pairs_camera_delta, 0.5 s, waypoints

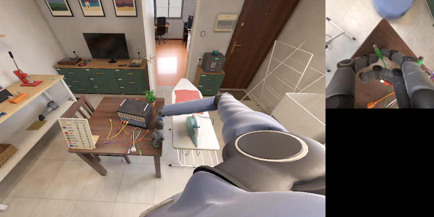R -60 335 1048, -13 86 50, -79 21 -58, 0, tips 0 -14 167, 15 11 176, -15 -25 119. Base. Camera 1731, 0 -72 -69

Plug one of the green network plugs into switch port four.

position x=+6 y=-4 z=-12 rotation rx=-0.1 ry=-1.3 rz=-1.2 thumb thumb_x=+0 thumb_y=+8 thumb_z=-4 index index_x=+0 index_y=-13 index_z=-5 middle middle_x=+0 middle_y=+0 middle_z=+0 | base forward=+0 left=+0 turn_left=+0.0
